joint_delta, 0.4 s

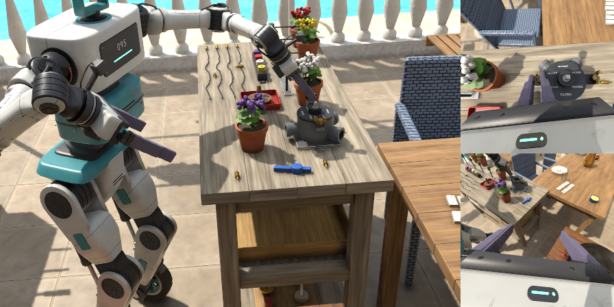R joints 50 80 -16 87 -60 94 -38, 457 -401 342, 39 64 -66, 81 -58 -9, 128. L joints 74 53 -75 97 -132 83 74, 605 367 120, 48 29 -83, 51 -86 0, 17. Torso joints 365. Base. Camera 1027 -1328 932, -34 79 -51, 93 36 -5

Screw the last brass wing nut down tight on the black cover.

R500500500501500500500500 L497501500498499497500523 B500500500
